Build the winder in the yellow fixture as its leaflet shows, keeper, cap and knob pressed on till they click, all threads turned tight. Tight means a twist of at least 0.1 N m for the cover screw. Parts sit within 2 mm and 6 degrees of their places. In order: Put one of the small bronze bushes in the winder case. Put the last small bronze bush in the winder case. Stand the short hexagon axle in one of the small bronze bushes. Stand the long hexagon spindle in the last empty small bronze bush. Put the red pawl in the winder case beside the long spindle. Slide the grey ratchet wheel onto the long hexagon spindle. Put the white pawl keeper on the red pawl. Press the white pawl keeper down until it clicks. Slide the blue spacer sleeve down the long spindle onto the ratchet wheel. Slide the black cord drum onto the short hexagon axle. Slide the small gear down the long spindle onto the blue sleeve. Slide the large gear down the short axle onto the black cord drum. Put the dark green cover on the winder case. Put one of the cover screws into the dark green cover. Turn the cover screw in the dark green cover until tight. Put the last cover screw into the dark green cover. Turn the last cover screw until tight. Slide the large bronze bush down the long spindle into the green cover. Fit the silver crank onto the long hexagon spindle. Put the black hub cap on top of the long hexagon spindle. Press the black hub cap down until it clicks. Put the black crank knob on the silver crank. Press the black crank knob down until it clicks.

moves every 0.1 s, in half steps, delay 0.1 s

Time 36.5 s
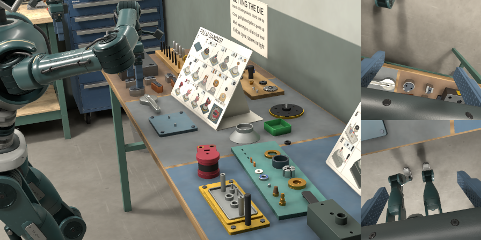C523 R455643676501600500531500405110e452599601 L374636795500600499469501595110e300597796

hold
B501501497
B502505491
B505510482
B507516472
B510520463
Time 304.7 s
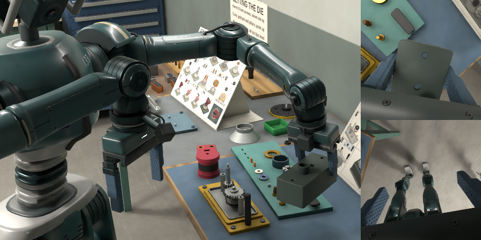C523 R474627475500600500447500415110e415584429 L571667560517597518572500431072e526599615

L479480507499536503500
L477482508500536500500
L475486509500536500500
L474488508498538501500
L474488508498538501500
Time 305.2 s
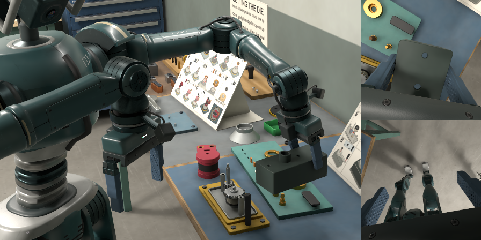C523 R474627475500600500447500415110e415584429 L565663563522597511544500410072e523597625

L473490509501536502500
L473492509501536502500
L473492509501538502500
L473494509498536501500
L471496510498536501500e484496528
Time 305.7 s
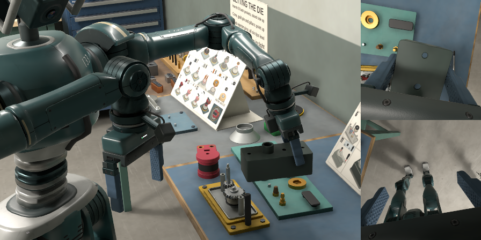C523 R474627475500600500447500415110e415584429 L557660565524597502505501400072e518597636

L471496510501538502500
L471496510501536502500
L471498510498536501500
L471498510500536500500
L469498511501538502500
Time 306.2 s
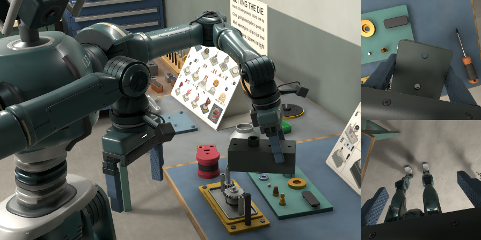C523 R474627475500600500447500415110e415584430 L550660568523597494474500403072e514597642

L469498511501538502500
L469500511501536502500
L469500511501536502500
L468500512499536503500
L468500512499536503500
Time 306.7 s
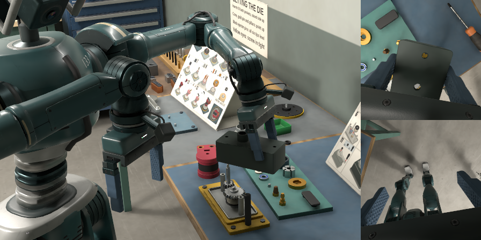C523 R474627475500600500447500415110e415584430 L542660570519597486442500419072e508599649

L466502513501536502500
L465502511501538502500
L465502511500538500500
L464504514500538500500
L462508515501536502500
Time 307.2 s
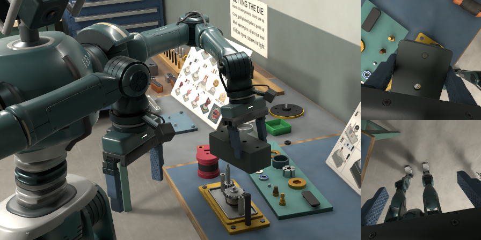C523 R474627475500600500447500415110e415584430 L532661574512597479415499447072e500601657

L466512513501534502500
L474516510502528499500
L483520507502520499500
L492522502501510502500
L498516501
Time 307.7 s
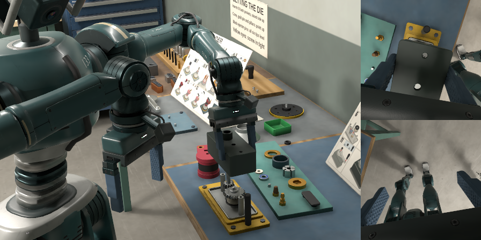C523 R474627475500600500447500415110e415584430 L525665576507597477405500470072e497601660

hold
L500498500502500499500
hold
hold
L500498500500500500500
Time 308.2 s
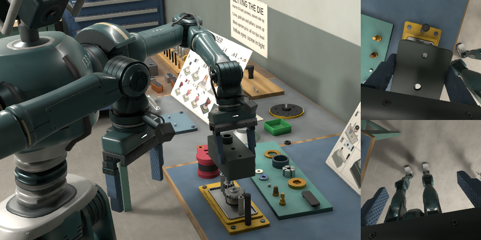C523 R474627475500600500447500415110e415584430 L525667576506597477404499471072e497602660

L498500501499500498500
L498512501
L500528500
L500542500
L500552500
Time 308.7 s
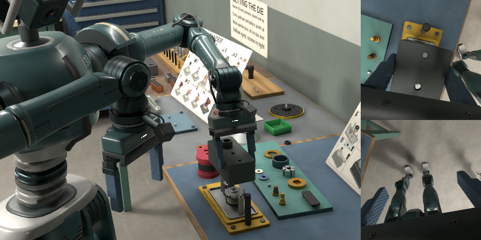C523 R474627475500600500447500415110e415584430 L524673576507597476404500471072e498602659

L498556501
L498558501
L498552501
L499548503
L500536500
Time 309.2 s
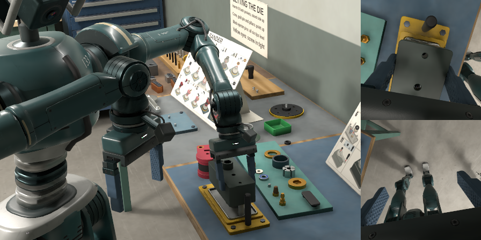C523 R474627475500600500447500415110e415584430 L524688576507597476404500471072e501605656

L500522500e513498490
L498508501
hold
L498500501
hold
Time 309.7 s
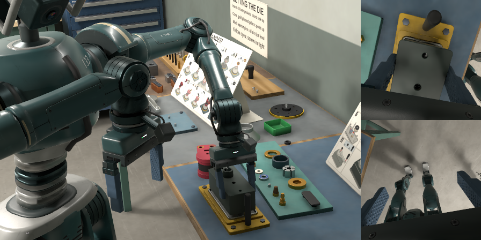C523 R474627475500600500447500415110e415584430 L524692577507597476404500471072e503605655

hold
L500504500
L500512500501502502500
L501514502
L500510500
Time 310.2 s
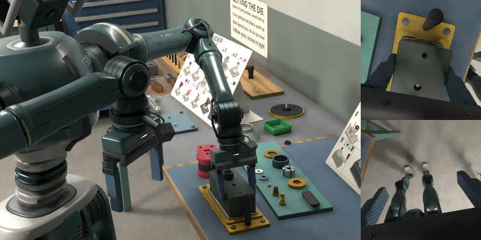C523 R474627475500600500447500415110e415584430 L524694577506597476404499472072e504605654

L500504500
L498500501
hold
hold
L500500500502500499514
hold
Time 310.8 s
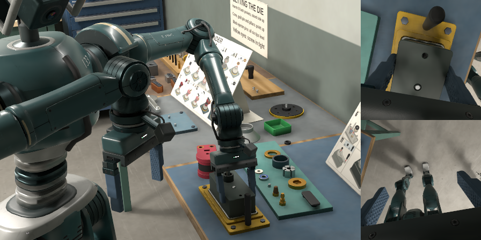C523 R474627475500600500447500415110e415584430 L524695577506597476404499472072e504605653

hold
hold
L500496500
L500478500
L500454504500498500500
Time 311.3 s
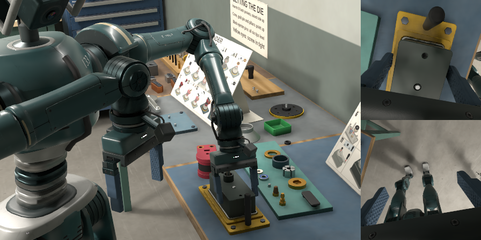C523 R474627475500600500447500415110e415584430 L524695576506597477404500472086e504605653

L501430518501490502500
L504416535504482502460
L509416557505478501460
L516428576506476503460
L530442584507476505460
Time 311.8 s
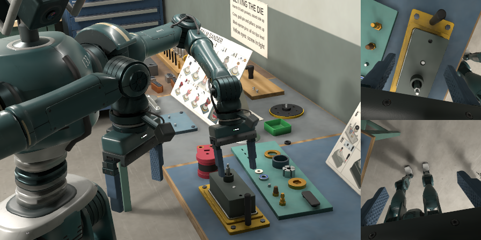C523 R474627475500600500447500415110e415584430 L525676584508598480408500461074e493603662

L547450586507474505460e452508525
L558456582507472505468e473512513
L567460577507472505500
L570460575507472505500
L571460572507472505500
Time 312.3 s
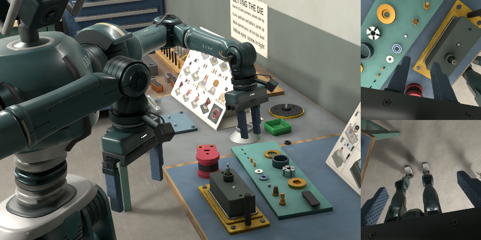C523 R474627475500600500447500415110e415584429 L539662606508599488420499440029e483604668

L572460574506470503500
L571460572506472503500
L569460573507472505500
L568460574506472506500
L567462577506474506500
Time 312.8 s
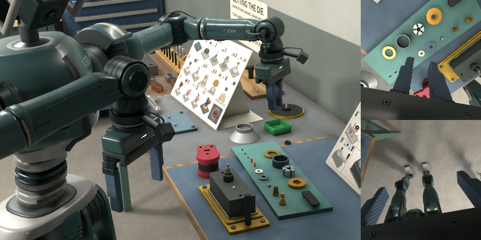C523 R474627475500600500447500415110e415584430 L558651627505600496440500420024e489602665

L564462579505476504500
L556464574505478504500
L549466566505482504500
L538474550504486502500
L524484534503492501500
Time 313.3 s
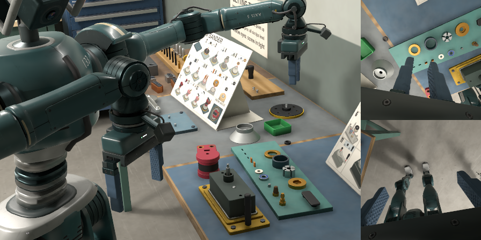C523 R474627475500600500447500415110e415584430 L575640648500600500460500409024e502598656

L512492521
L504498507502498499500
L502500499
L502500499502500499500
hold
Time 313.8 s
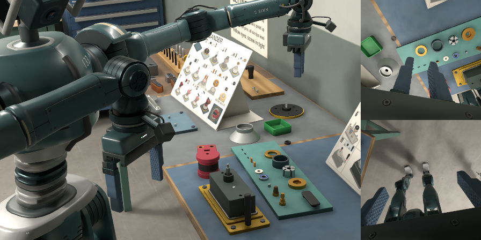C523 R474627475500600500447500415110e415584430 L577639652500600501462501407024e503597654

L500500500 B499501500
B496504499
B493507498
B491509498
B488512498
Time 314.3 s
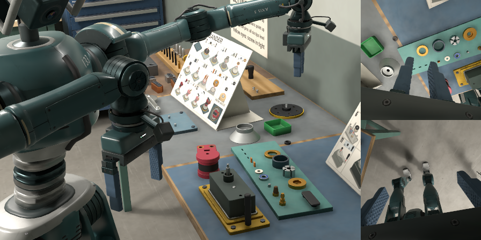C523 R473627476500600500447500415110e414584432 L577639653500600502462502408024e503597656

B486514497
B483517496
B481519496
B478521496
B476523495
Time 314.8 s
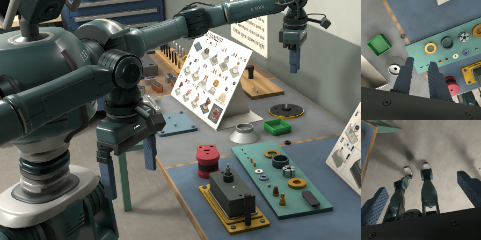C523 R470627487500600500446500416110e410584443 L576639663500600502461501408024e502597666

B474526494
B473528494
B471529494
B468531494
B467533493
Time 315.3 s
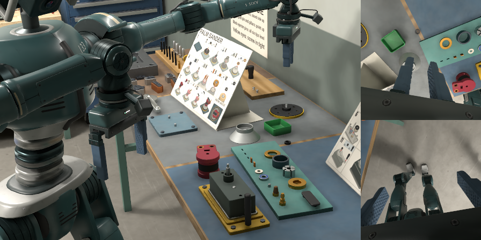C523 R464627506500600500444500417110e403584463 L574639679500600502459501409024e499597684

B466535492
B465536492
B463537492
B462537492
B461538492
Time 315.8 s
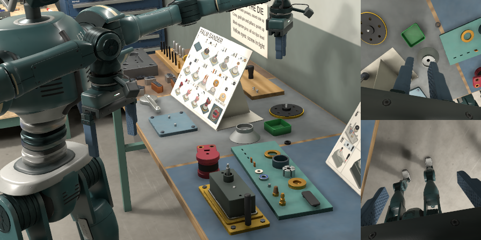C523 R456627531500600500441500419110e394584489 L571639701500600502456501410024e497597708

B461539492
B460540492
B460540492
B461540491
B461540491
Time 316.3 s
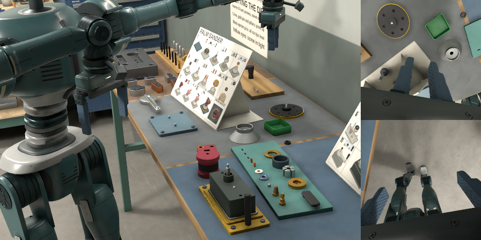C523 R449627559500600499439500421110e386584520 L569639726500600501453501411024e495597735

B460539492
B460539492
B461538492
B462538492
B463537492
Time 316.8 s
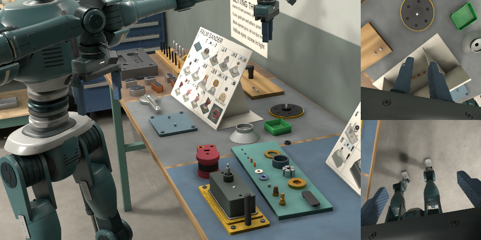C523 R441627590500600499436500423110e376584556 L567639752500600501450501413024e494597767

B465536492
B466534492
B467533493
B468532494
B470530494
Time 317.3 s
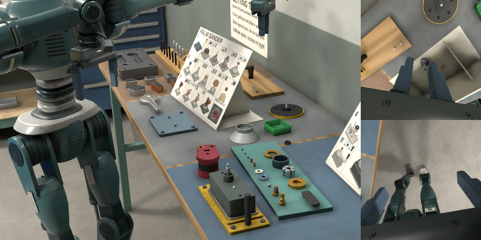C523 R437627613500600499434500425110e371584578 L567639772500600501448501415024e494597786

B472528494
B474526494
B476524495
B479521495
B481519496
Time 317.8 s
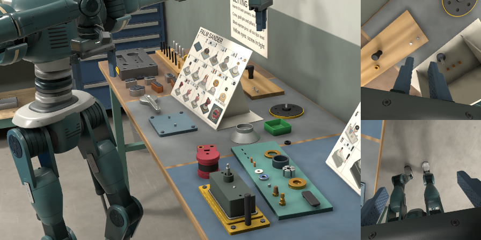C523 R433627635500600499432500426110e366584603 L567639791500600501446501416024e494597808

B483517496
B485515497
B488512498
B490509498
B493507498
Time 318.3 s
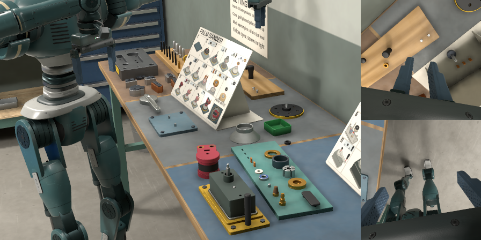C523 R431627646500600499432500427110e365584612 L567639800500600501445501416024e495597816

B496504499
hold
hold
hold
hold
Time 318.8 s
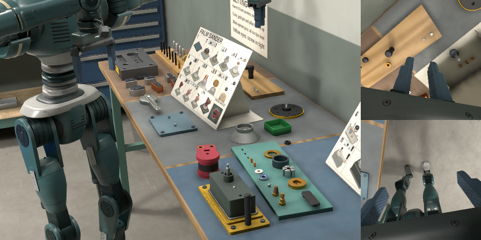C523 R431627648500600499431500427110e364584615 L567639801500600501445501417024e495597818

hold
L496518500
L488536500
L481560499
L476578498
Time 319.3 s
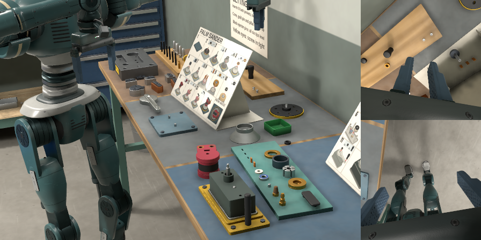C523 R431627648500600500431500427110e364584615 L566642801500600502445502417024e493599820

L474586499
L477588500
L484592500
L494594501
L500594500
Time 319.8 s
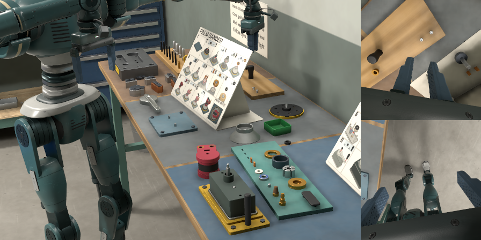C523 R431627648500600499431500427110e364584615 L559666801500600501445501417024e489602826

L502594499
L500586500
L500578500
L500560500
L500540500
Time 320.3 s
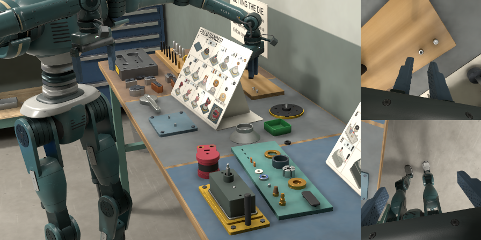C523 R431627648500600499431500427110e364584615 L559691801500600501445501417024e493606821

L500520500
hold
hold
hold
L498512501
L497526499
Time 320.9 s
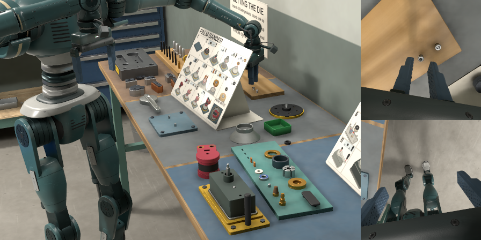C523 R431627648500600499431500427110e364584615 L559696801500600501445501417024e494607818

L499528498
L500522500
L501512502
L500506500
hold
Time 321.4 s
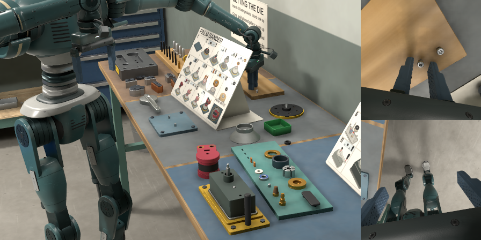C523 R431627648500600499431500427110e364584615 L559702801500600501445501417024e495609817

hold
L500500500500500500476
hold
hold
hold
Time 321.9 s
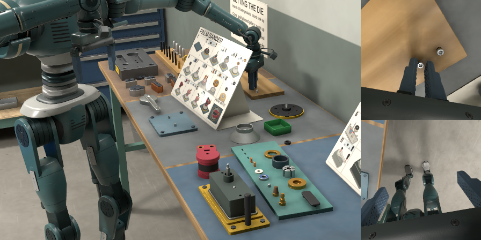C523 R431627648500600499431500427110e364584615 L559702801500600501445501417010e495609816

hold
hold
L500478500
L500452500
L500428500
L503414501
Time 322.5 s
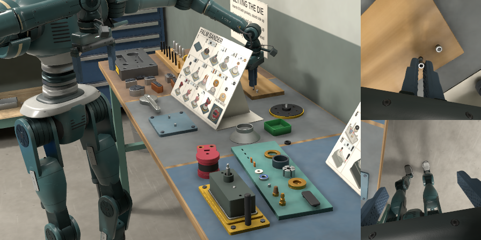C523 R431627648500600499431500427110e364584615 L559697801500600501445501417009e494607819

L508408502
L516412504
L522432506
L522454506
L514478504
